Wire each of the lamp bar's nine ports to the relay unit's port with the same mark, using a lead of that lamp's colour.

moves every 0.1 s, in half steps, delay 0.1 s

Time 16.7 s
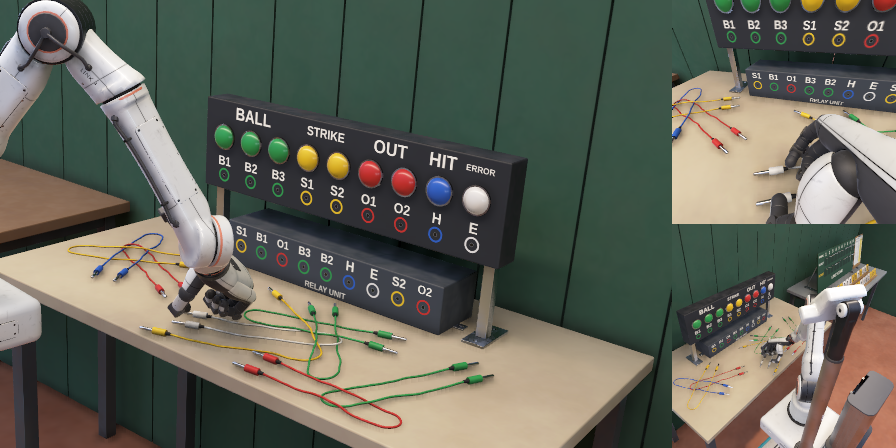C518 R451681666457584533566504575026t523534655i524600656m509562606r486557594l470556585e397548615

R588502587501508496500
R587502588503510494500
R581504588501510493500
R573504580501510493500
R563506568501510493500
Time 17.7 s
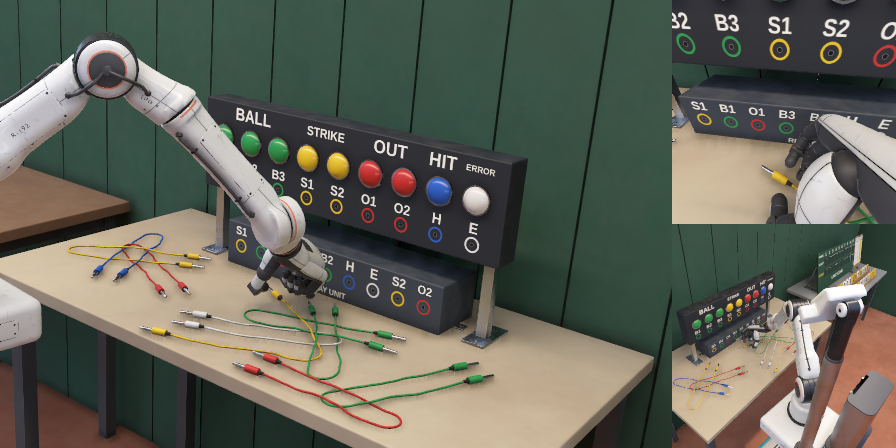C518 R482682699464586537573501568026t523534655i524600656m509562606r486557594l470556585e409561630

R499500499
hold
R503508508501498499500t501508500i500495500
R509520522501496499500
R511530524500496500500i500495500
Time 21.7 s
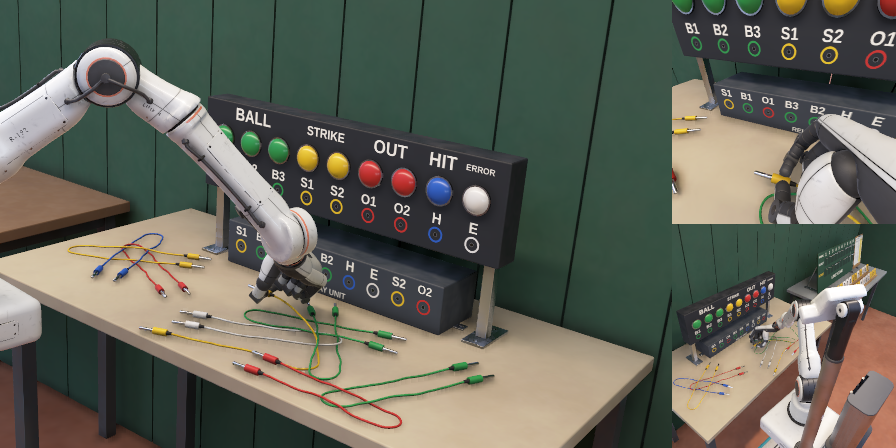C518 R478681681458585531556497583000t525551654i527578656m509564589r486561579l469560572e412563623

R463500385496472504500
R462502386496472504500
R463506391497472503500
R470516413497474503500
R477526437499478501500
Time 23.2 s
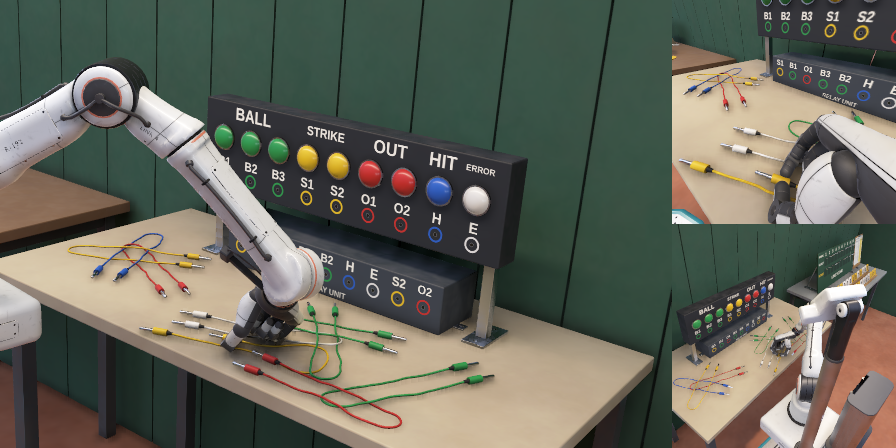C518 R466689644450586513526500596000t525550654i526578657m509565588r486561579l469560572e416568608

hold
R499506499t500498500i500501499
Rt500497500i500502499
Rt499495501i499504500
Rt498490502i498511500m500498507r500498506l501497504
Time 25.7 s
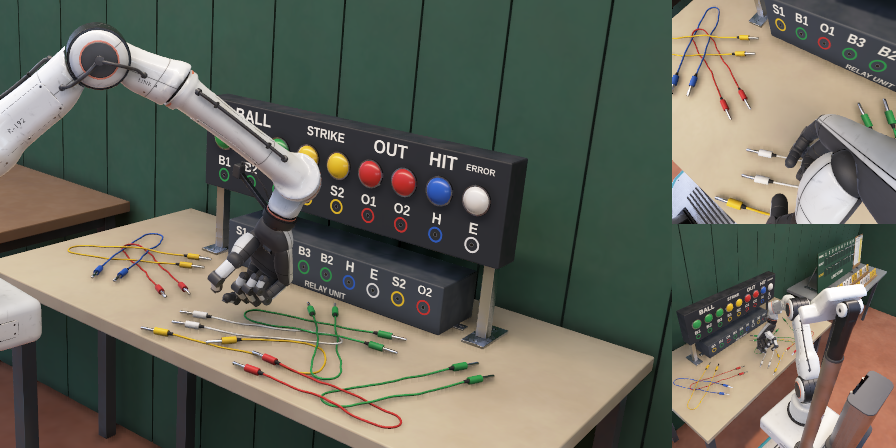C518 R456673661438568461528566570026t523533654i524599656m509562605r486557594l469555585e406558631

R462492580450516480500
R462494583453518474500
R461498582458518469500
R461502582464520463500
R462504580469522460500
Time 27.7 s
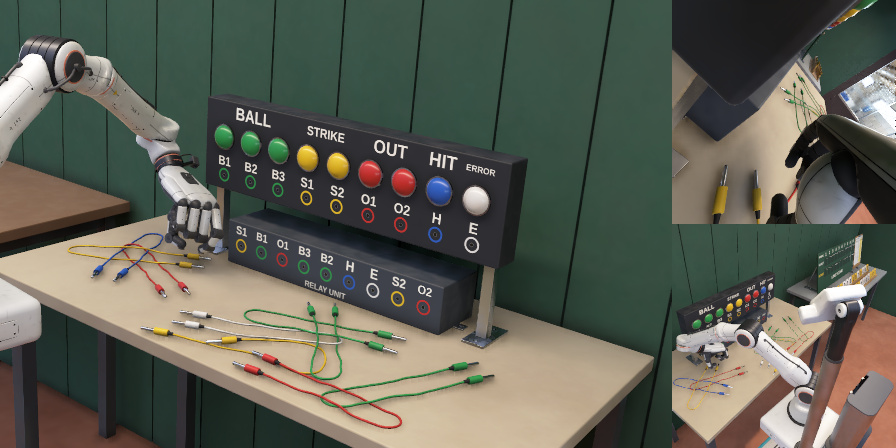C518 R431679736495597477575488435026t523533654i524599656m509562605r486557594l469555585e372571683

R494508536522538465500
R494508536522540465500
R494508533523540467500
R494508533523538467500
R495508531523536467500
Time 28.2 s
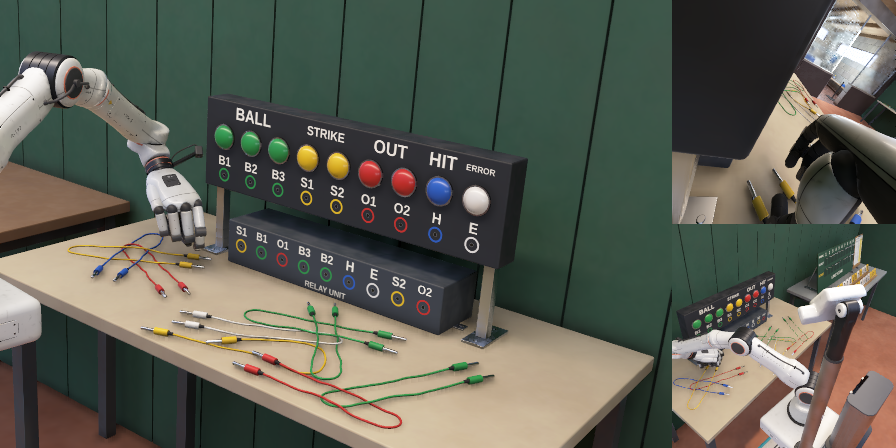C518 R431681747522597494540485410026t523533654i524599656m509562605r486557594l469555585e369579689

R494508530523534467500
R495508526522528471500
R496506521519522477500
R498504514514516483500
R497502509510510487500
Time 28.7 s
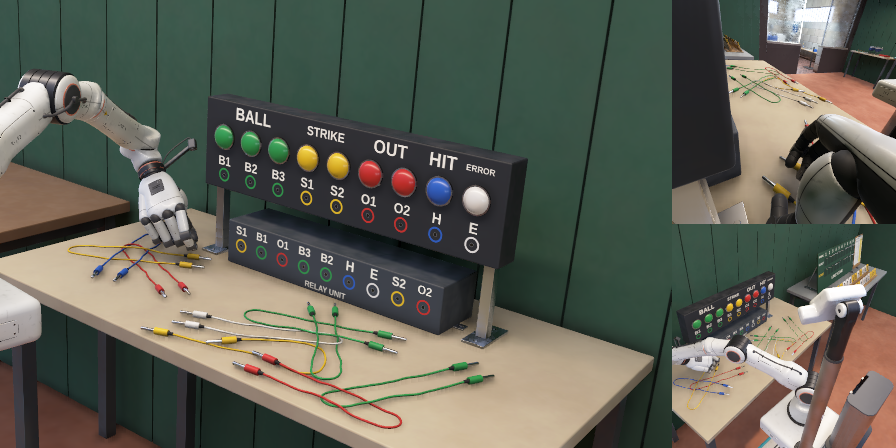C518 R431682755548588502511497401026t523533654i524599656m509562605r486557594l469555585e366589694

R499502504506506494500
hold
hold
hold
R497512494501498501500t501506500i500496500
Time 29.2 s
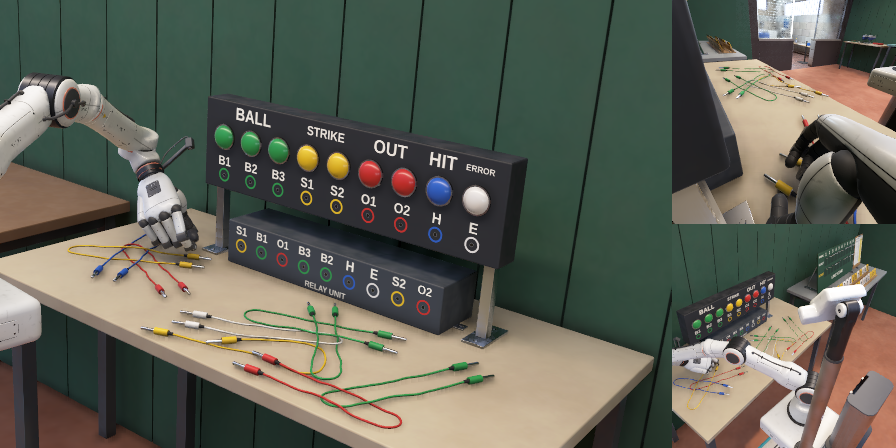C518 R431682756551586503507500400026t523533654i524599656m509562605r486557594l469555585e366591695

R494526492
R496532490t501505500i500496501
R498528490i500496501
R498526493t500502500i500495500
R498522496i501495500
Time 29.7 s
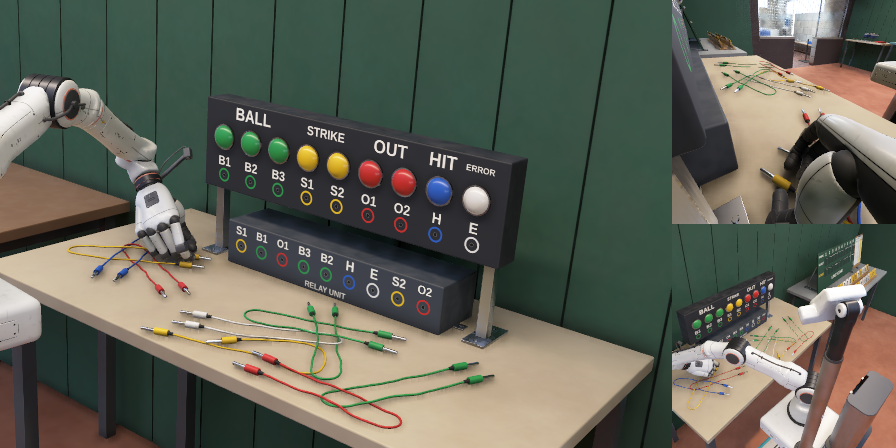C518 R430689754551586504507500400016t524540655i524593657m509562605r486557594l469555585e366591695

R500518497t500502500i500495500
R500514497t500502501
R501514496500500500500t499503501i500496501
Rt499503501i500496501
Rt499504501
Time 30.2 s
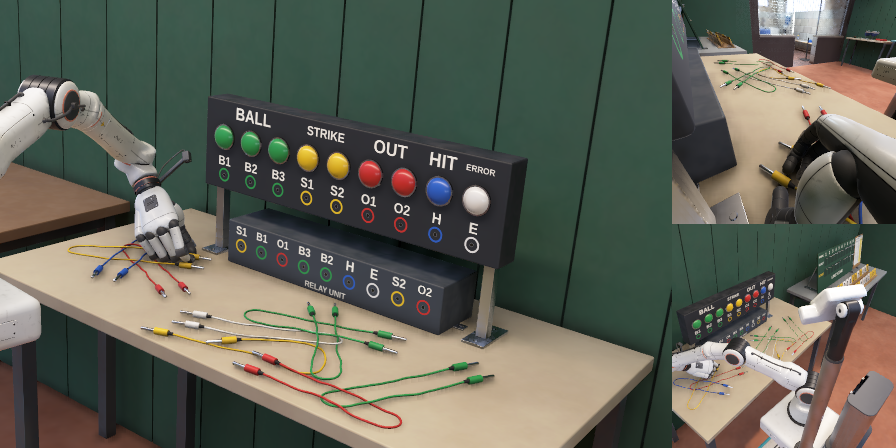C518 R430691754551586505508501400010t525543654i525586656m509562605r486557594l469555585e366592695

Ri500496501
Rt499504500i501496501
R503514497t498504500i500496501
Rt498504500i500496500
R501514496t498504501i500496501
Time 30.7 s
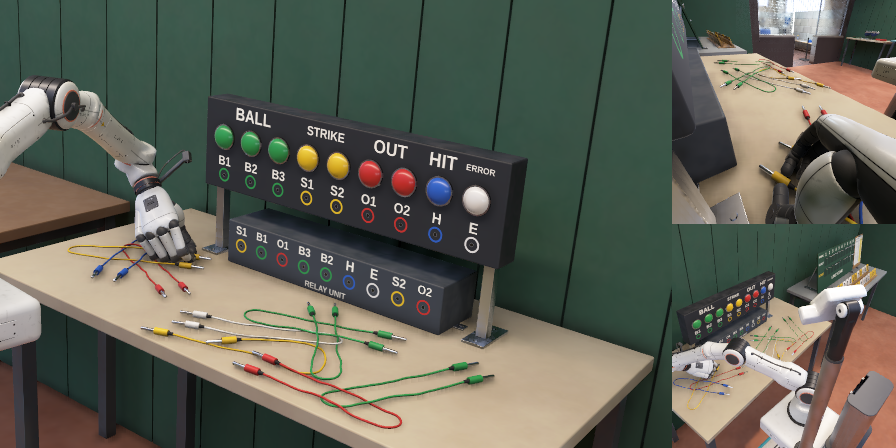C518 R430691754551586505507501400004t526547654i526581656m509562605r486557594l469555585e366592695

Rt499500501i500501501
Rt499505498i501496498m500500499r500500499l501501498
Rt500511495i502491494m500500495r500500496l501501496
R501514496t500515493i502486492
R501510496t500514495i502487494m500500495r500500496l501501496
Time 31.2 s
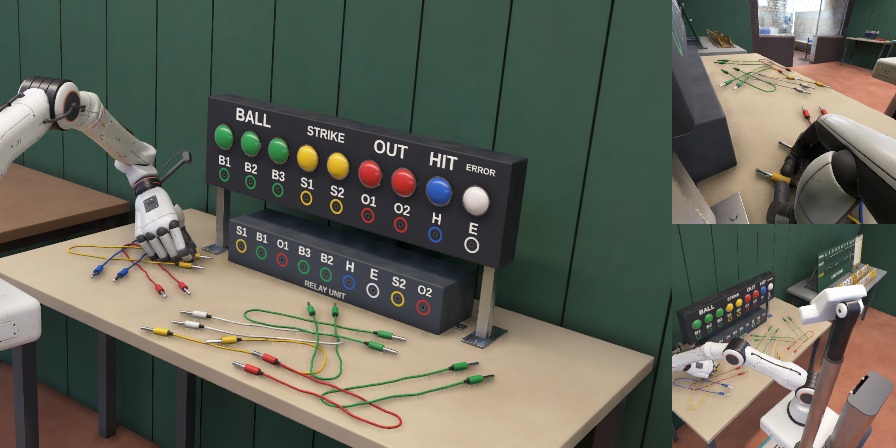C518 R430691754551586505508501400000t526550652i526578654m509562601r486557590l470556582e366592695

R500496497m500500496r500500496l501501496
R500476497t500514495m500500496r500500496
R501450499i503487493m500500496r500501496l500501497
R501432499t501512495i502488494m500500496r500501496l500501497
R501440499t501514494i502487493m500500496r500501496l500501497
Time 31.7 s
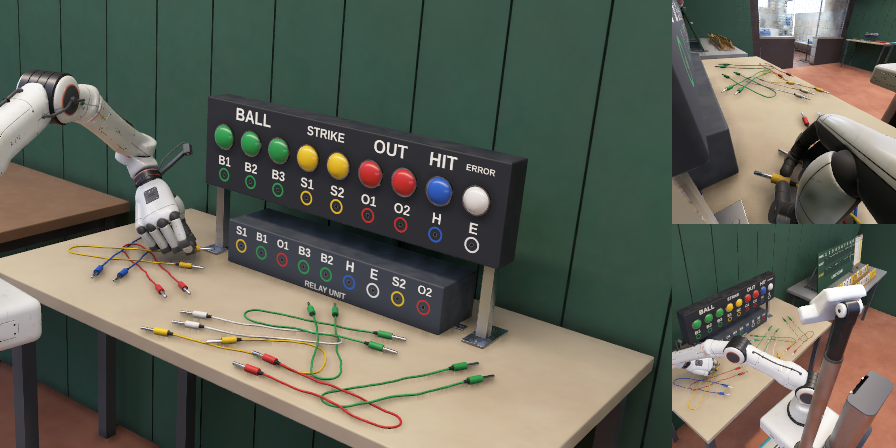C518 R430682754551586505508501400000t525551654i527578656m509562594r486557584l470558576e365587693

R500458497m500500496r499501496l500501497
R500478497t502516493i503485492m500501497l500501497
Rt501512495i501488494m500501497r499502498
Rt501507498i500492497m500502498r500502498l500501498
Ri500493497r500502499
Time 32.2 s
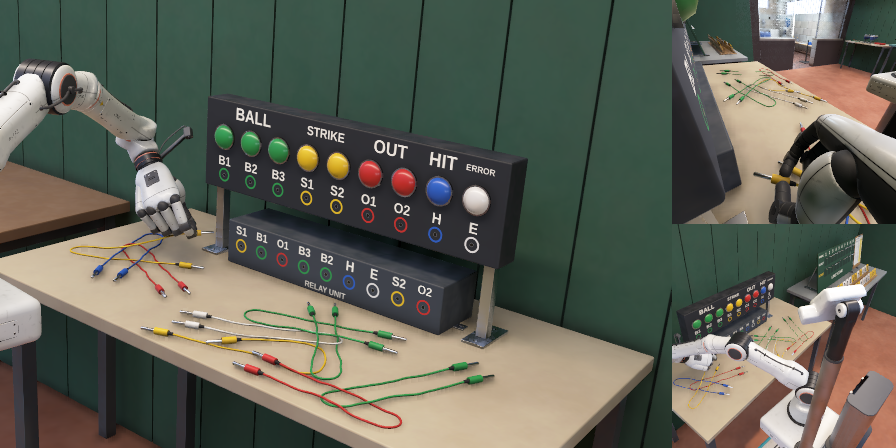C518 R430676754551586504508500400000t524550654i526578656m509563589r486559580l469559572e365584692

Rr500502499
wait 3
R500500497
hold
hold
B499499501
B494493505
B484483512
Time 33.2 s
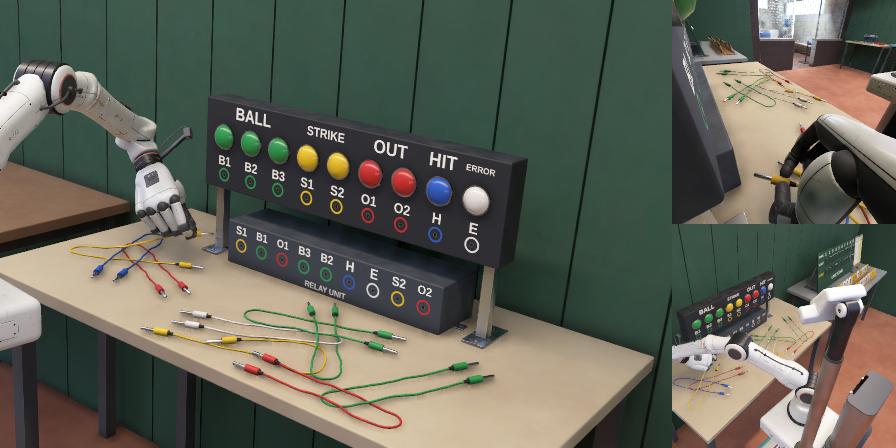C518 R430676754551586504508500400000t524550655i526578657m509564589r486561579l469560571e365584692

Rt501508496i501492496l500500501 B473472519
B467464524
Ri501493496 B467463525
Rt501507497 B471468522
B478477516
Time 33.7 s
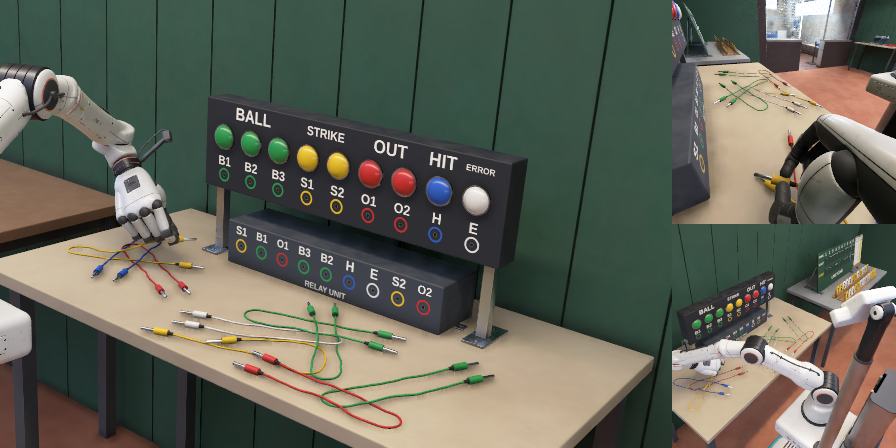C518 R420676738551586508516500401000t524550654i526578657m509564589r486561579l468560572e360584670

B490490508
hold
Rt501508496
Rt501507497
R500500497
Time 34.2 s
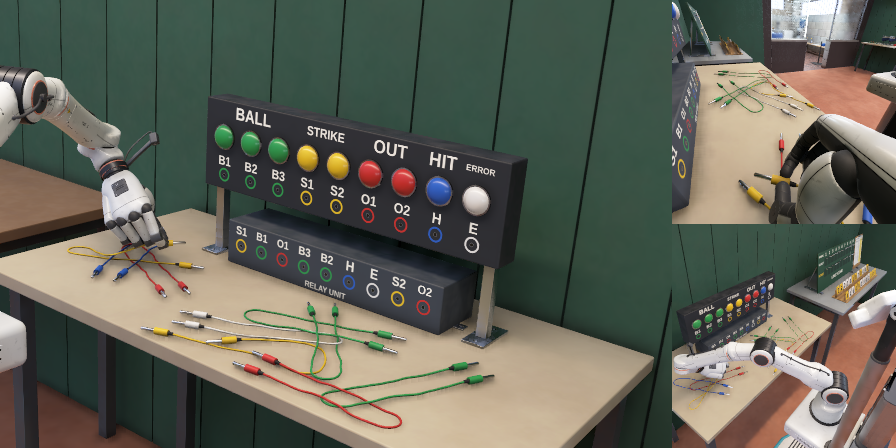C518 R417676735550586509518500402000t524550654i526578657m509564589r486561579l468560572e359584667

hold
hold
R514498497500492500500
R530498495499484499500
R546494492497476497500t501508496i502492496
R558492489497468497500t501510496i502491495
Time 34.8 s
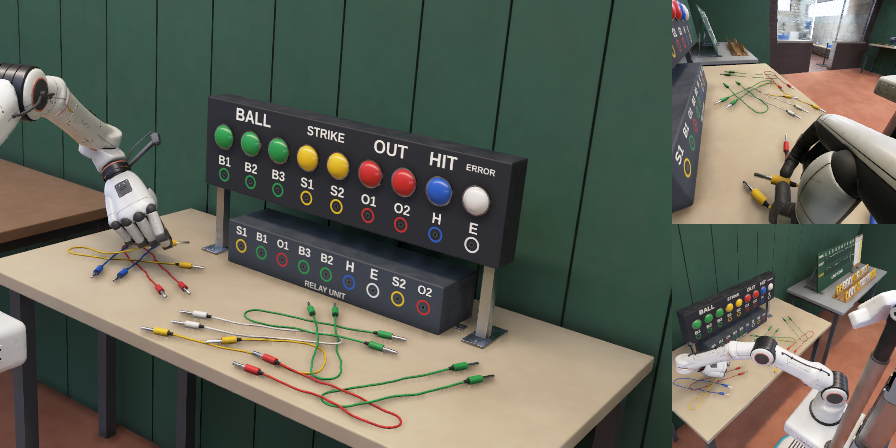C518 R422676734550586513526499403000t524550654i526578656m509564589r486561579l468560572e360580664

R570488484499460499500t501511495i502489494
R577486480499454499500t502513494i502488493
R573482478500450500500t502514493i502486492
R564484476500450503500t502516492i503485491
R550490479502454504500
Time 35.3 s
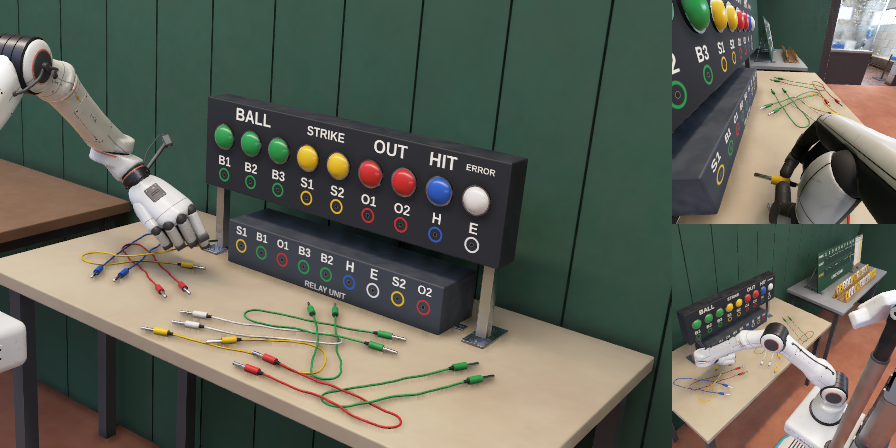C518 R439673731544585529558497419000t524550654i526578656m509564589r486561579l468560572e364566654

R535502486504462504500
R521526501503478503500
R516546512
R513546515
R509532511
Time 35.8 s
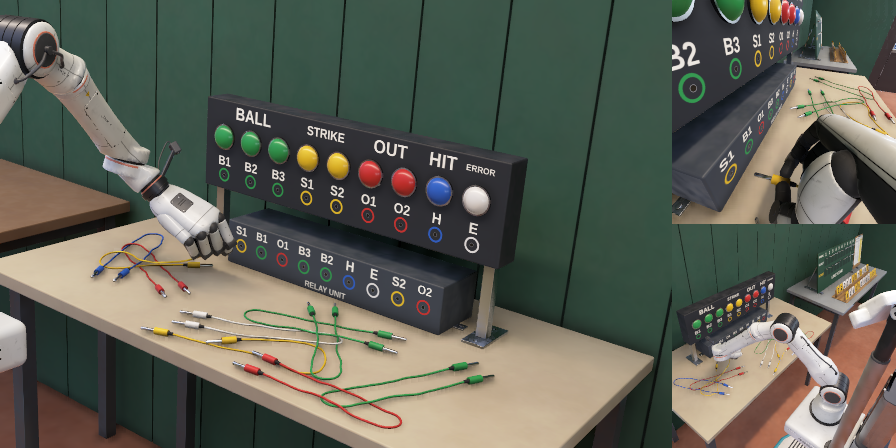C518 R448679731531586540579500438000t524551654i526578656m509564589r486561579l468560572e370562649

R504516504
Rt502514493i503486492
Rt501510496i502490495l501500500
Rt501507497i501493497
hold
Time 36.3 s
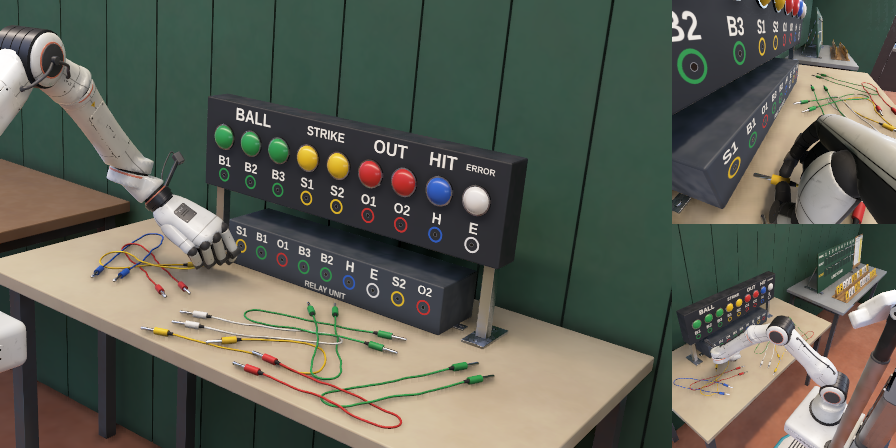C518 R449682733532586540579500438000t524550654i527578656m509564589r486561579l468560572e371563651

Ri501493496
hold
R500498500
hold
hold
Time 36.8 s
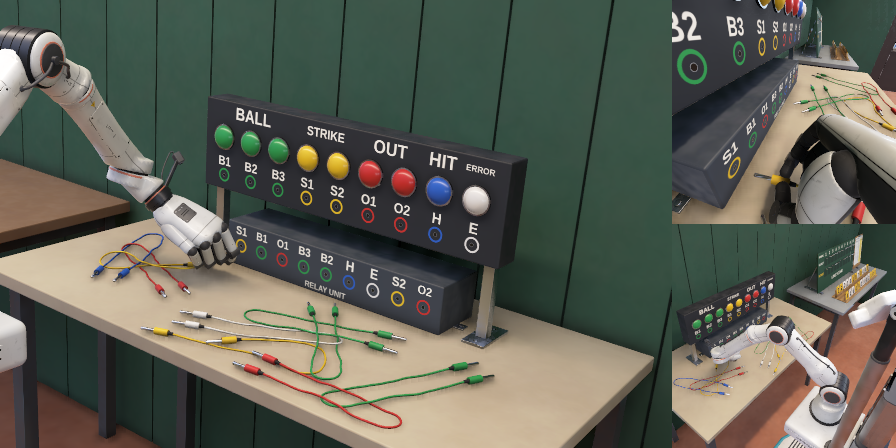C518 R449682733532586540578500438000t524550654i526578657m509564589r486561579l469560572e371563650

R499500499
hold
R502498504501502499500
R505494513503504497500
R506492520506504497500
R506492520507506496500
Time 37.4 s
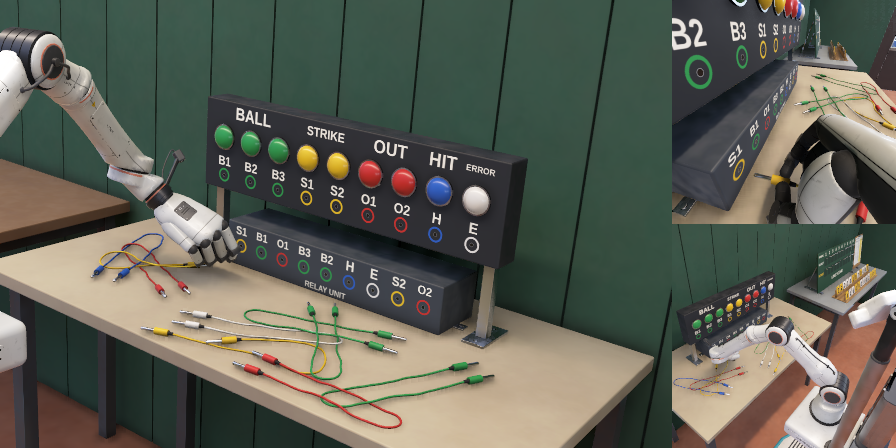C518 R450681735534585541577500437000t524550654i526578657m509564589r486561579l469560572e371564651

R508494518
R507496515501502499500
R509498511
R510500510
R510498510
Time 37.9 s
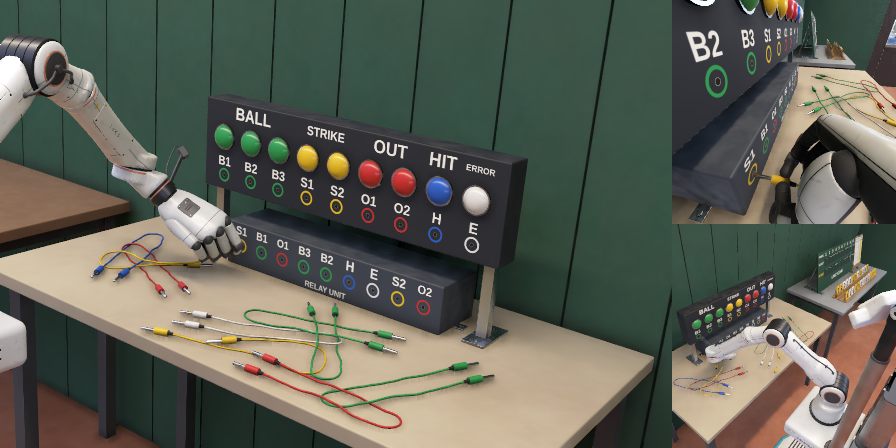C518 R452680739536583542575500434000t524550654i526578657m509564589r486561579l469560572e371567654

R509496511
R506496508
hold
hold
hold
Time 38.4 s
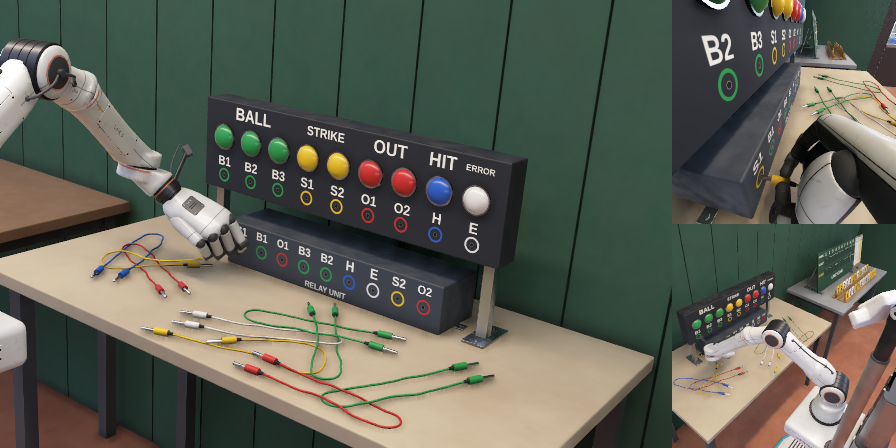C518 R454679742536583542575500434000t524550654i526578657m509564589r486561579l469560572e372569655

R504500504
R509500511t502511495i502490494m500500501r499500500l501499501
R513500515t502513494i502487493
R515500517t503516492i503485491
R515500517t503519491i504482490
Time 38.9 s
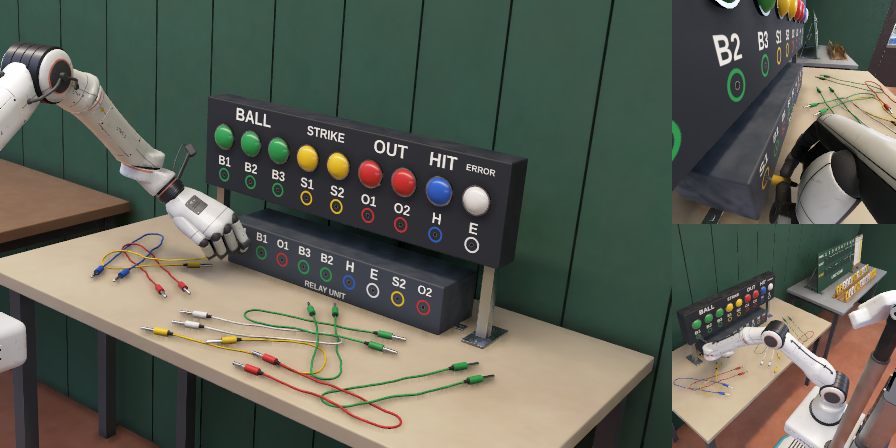C518 R456679744536583542575500434000t523551654i526578656m509564589r485561579l469559572e373571656

R513500518t505521489i504480487
R512500514t505523488i504477485
R512502514t506526486i506475483
R509502511
R509502508
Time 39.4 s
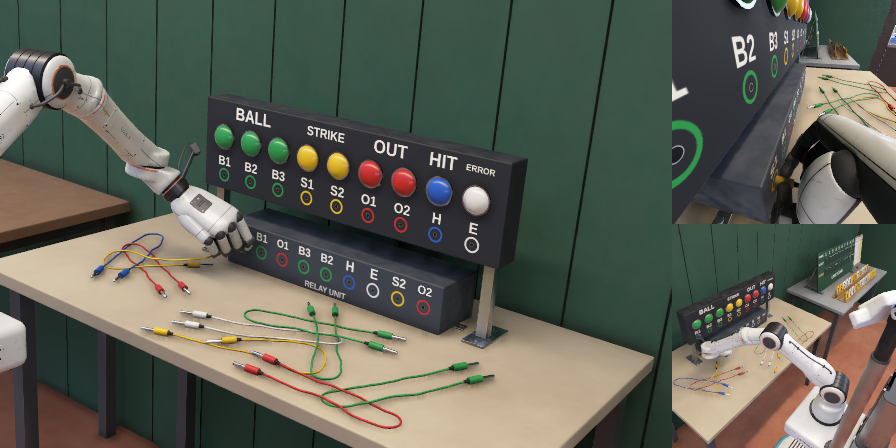C518 R458679746536583542575500434000t522551654i526578657m509564589r485561579l469559572e374574657

R507502507
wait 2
R504500504t503513494i503486492
R501500501t500500501i500499500l500500501
R500500500t500499500i500501500l500500501
R499500499t500498500i500502500l501500500
Rt500497500i500502500l501500500
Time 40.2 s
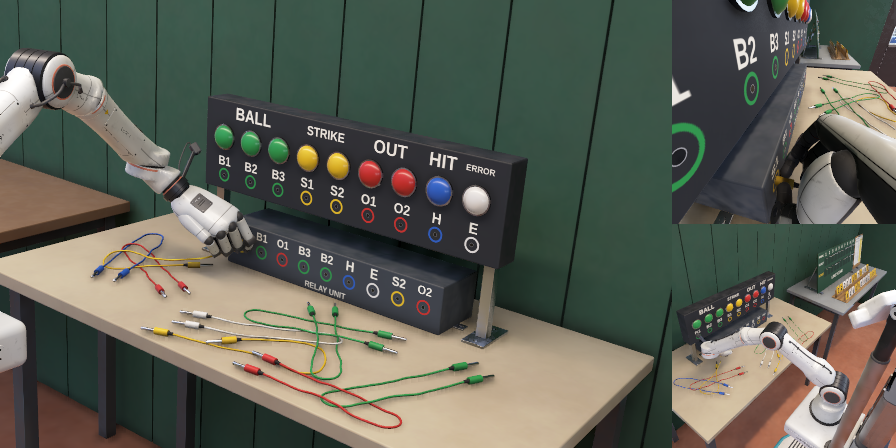C518 R458679747536583542576500434001t522550654i526580657m509564589r485561580l468559573e374574657

R497500494t500497500i499503500
R488490483t501492500i498511499m500498506r501497504l501498503
R479478472t501491501i498513499m500499508r501496505l500499505
R469464460t502494501i499509500m499500508r500500507l501499504
R463456451500504500500t501498500m499500508r500499505l502497505
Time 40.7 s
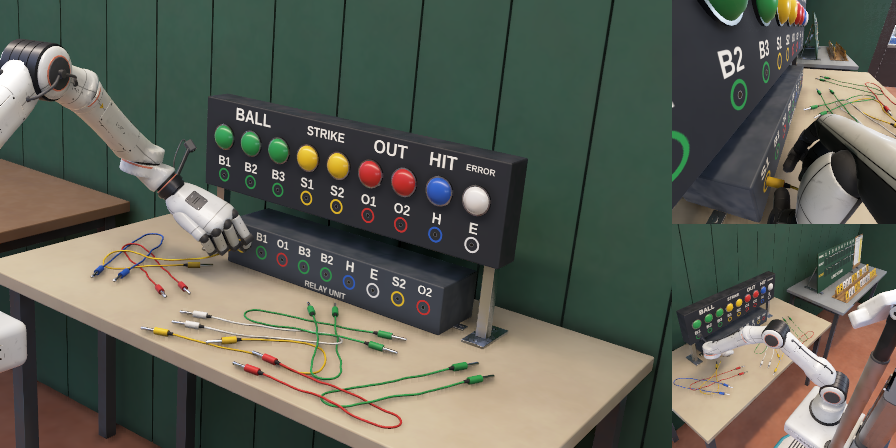C518 R455676743536583542576500435016t523541655i524592656m509563596r486558584l469558577e372570655

R468464456497520497500m500499507l502497505
R475480462494540497500m500500503r500500503l501498504
R478494465494552497500i500499500m500500503r500500503
R478498462494556497500r500500503l500500502
R478502460496556499500r500500503l500500502
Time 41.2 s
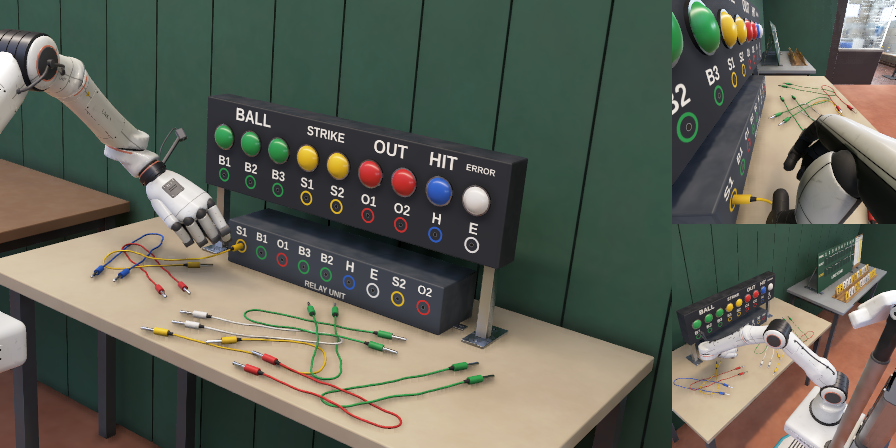C518 R447669730549583528553497415017t524540654i524593657m509562604r486557590l470555582e367565653

R475504460497556500500m500500501r500500503l500501502
R475506460499558501500
R474506461500558500500
R475508462501556499500
R475512465503556500500
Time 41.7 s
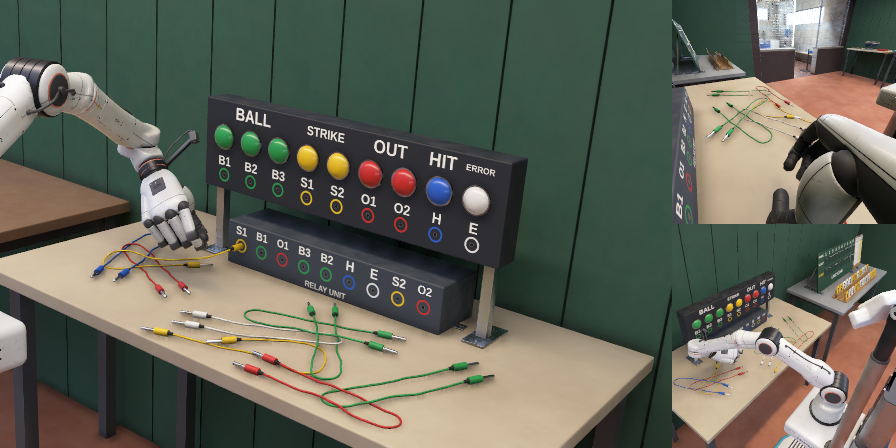C518 R440669717556583496498497400016t524540654i524593657m509562605r486557594l470556585e370581662

R477520467504556501500
R479526472504554501500
R484532479503546503500
R491536483504538504500
R494536489504528504500
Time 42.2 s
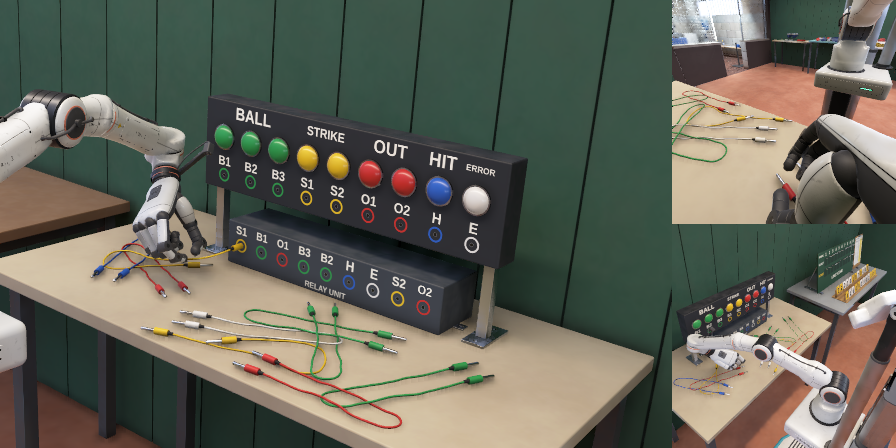C518 R435675710549584477457500410016t524540654i524593657m509562605r486557594l470556585e376593665

R498532493502518504500
R500520497
R500508500501502501500
hold
hold
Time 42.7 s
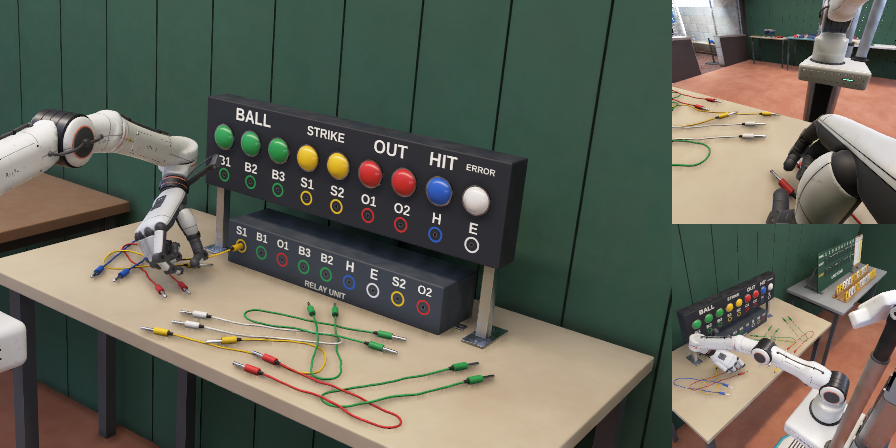C518 R434681709544586472447500415016t524540654i524593657m509562605r486557594l470556585e380602666

R499512499
R496524499500502500500
R493528496
R494524494
R496520496
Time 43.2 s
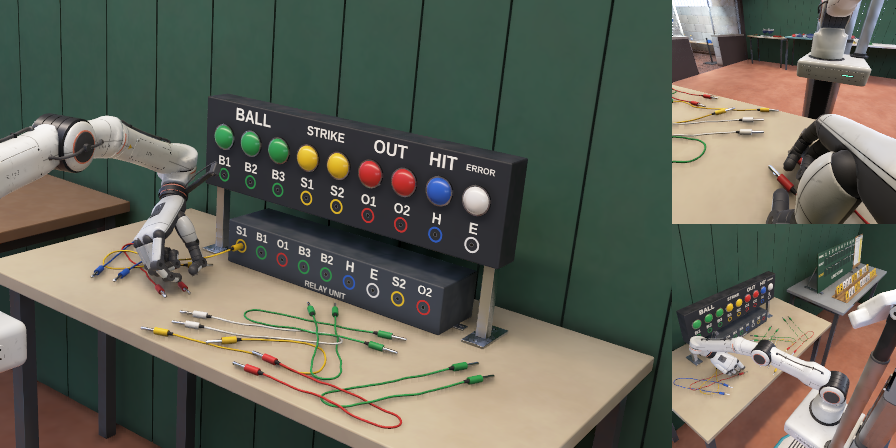C518 R433686709543586472446500416016t524540654i524593657m509562605r486557594l470556585e380605666

R500516497
R501512499
R499508499
hold
hold
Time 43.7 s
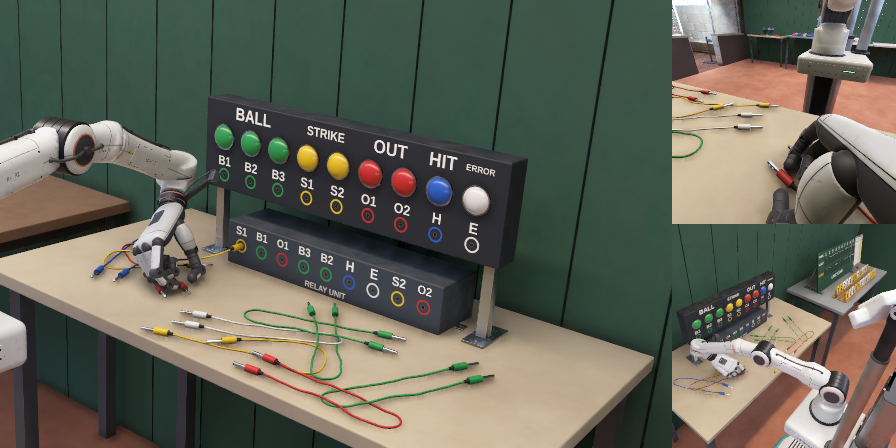C518 R433689709543586472446500416016t524540654i524593657m509562605r486557594l470556585e380606667

R501500499
R501500499
Rt501502501i500497500
R504500501t501501500i500498499
R509502503t501506498i501493497m500500497r500500497l501500498
R511506503t500503500i500497500m500500501r499500500l501500500
R509508503t500504499i501495499m500500499r500500499l500500499
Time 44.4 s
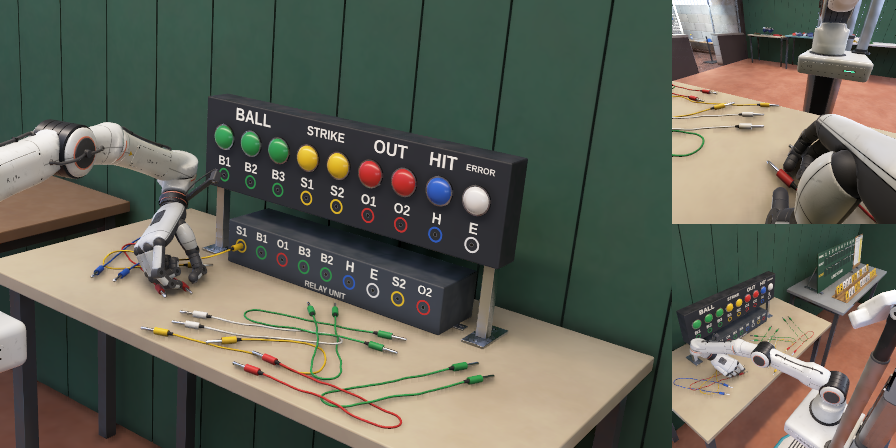C518 R434689709543586472446500416013t524542654i525590656m509562604r486557593l470556584e380608667

R506506503t500499501i500501501m500500502r500500502l500500501
Rt500501499i500497499m500500501r500500501
Rt500499501i500502501
Ri500501501
hold
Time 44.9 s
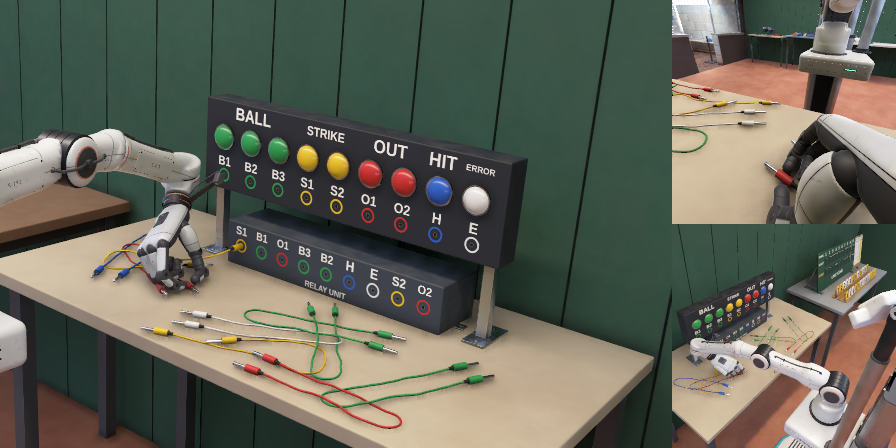C518 R435691710543586472446500416008t525545654i525587656m509561605r486557594l470555585e381612667

hold
Rt500500501i500499500
R500504500t500505500i500495500
hold
R499504499i500495500
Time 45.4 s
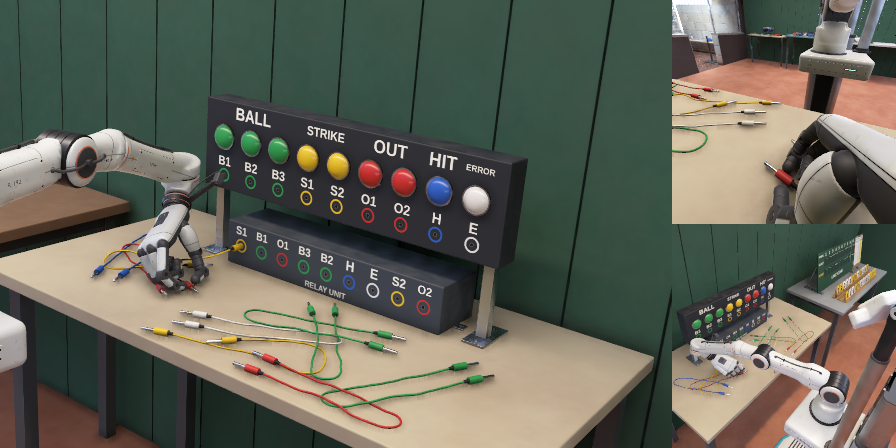C518 R435691710543586472446500416007t525546654i525587657m509562605r486557594l470555585e381612667

Rt499502500i500495500
Rt499502500i500495500
Rt500501499i501497498
Rt500510495i502489494m500500496r500500497l500500497
Rt502518491i504483490m500499495r500500496l501500496
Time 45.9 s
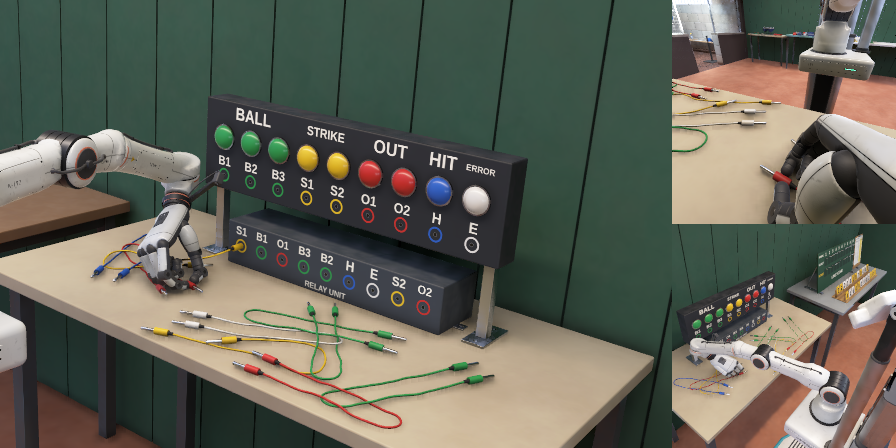C518 R435691710543586472446500416001t525549654i526582657m509562605r486557594l470555585e381613667

Rt502519491i504482490m500500495r500500496l501501496
Rm500500495r500500496l501501496
R500494497m500500495r500500496l501501496
R500486497m500500496r500501496
R499472499t502517492i503484491m500500496r500501496l500501497
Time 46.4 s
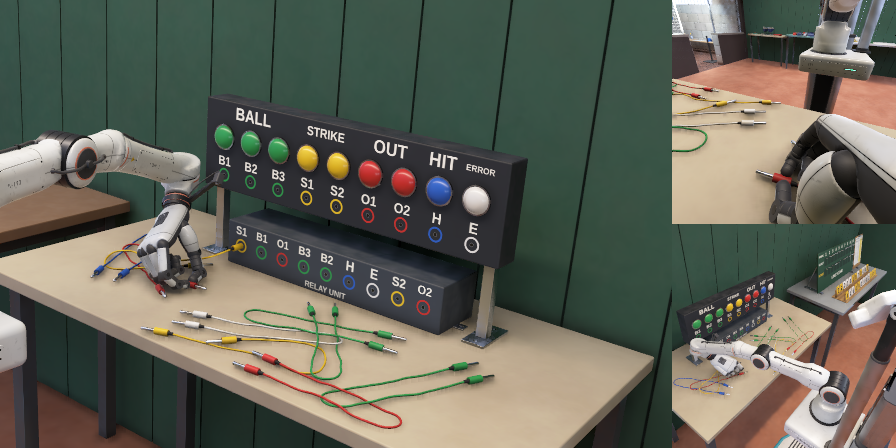C518 R435690710543586472446500416000t524552653i526579655m509561596r486557586l470557578e381612667

R499464499t502512495i502488494m500500496r500501496l500501497
R500466497t502508497i502492496m500500496r500501496l500501497
R500476497t502507497m500501496r499501496l500501497
R500488497r499501497
Ri501492496m500502498r499502498l500501498
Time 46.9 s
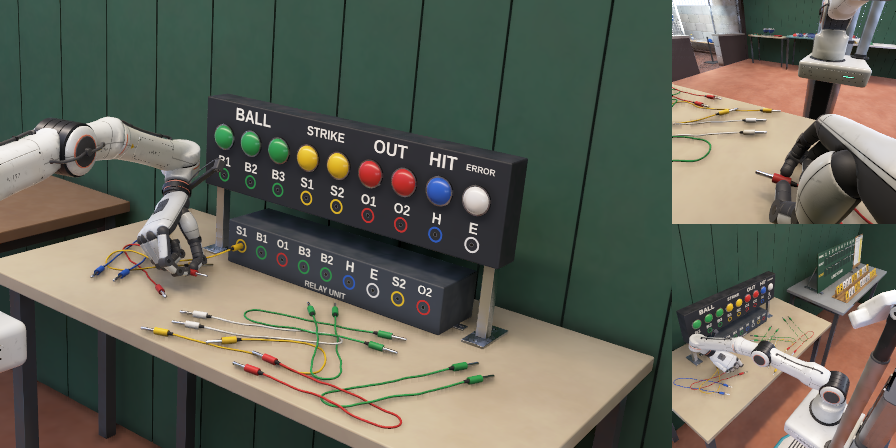C518 R435683710543586472446500416000t524552654i527579656m509562590r486558581l469558573e381607666

hold
hold
R505484491497496497500
R514468486496490496500
R525456485496478496500t501509497r500501500l500500501
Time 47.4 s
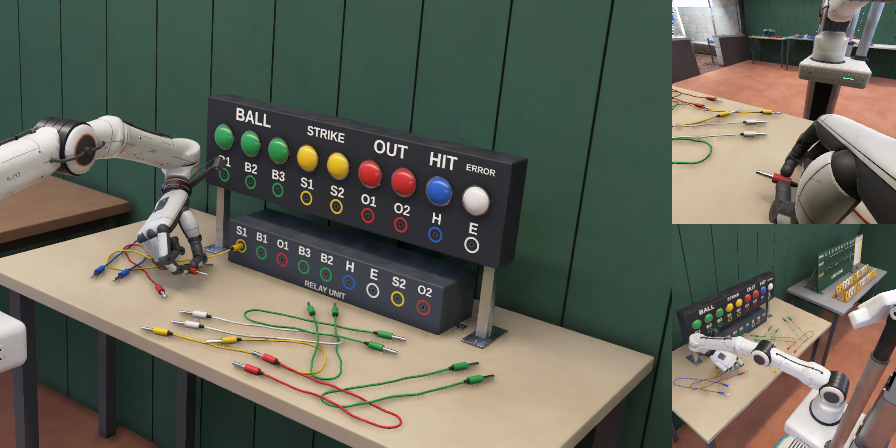C518 R436681709544585472447500415000t524552654i526579656m509564588r485560579l469559572e381605666

R536454485493466496500t501508497
R545460488492454500500t502510496i502490495
R552472494492446503500t502512495i502488494l501500500
R555482500494444503500t502514493i502487492
R555488503496444504500t502516492i503485491
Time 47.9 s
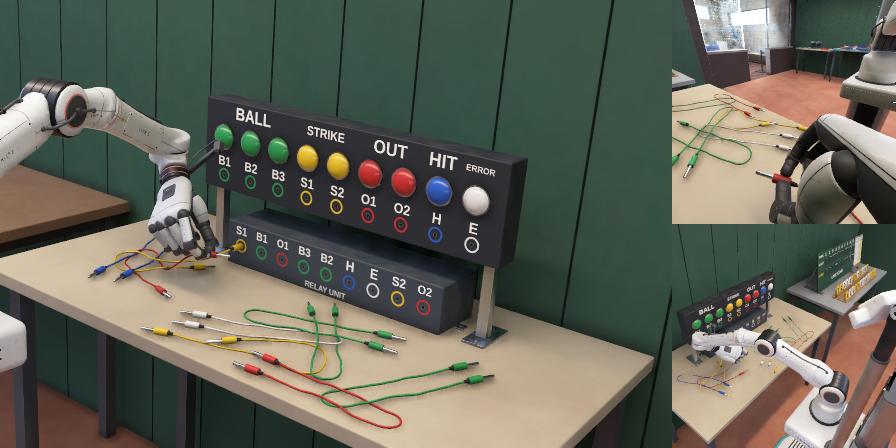C518 R447671707553583485480495402000t524552654i526579656m509564588r486561579l468559572e377585662

R555492506497444506500t503518491i504483490
R557494507497444506500i504482489
R554496507500444506500t503520490i504481489
R551496507503442506500
R545498507504442507500
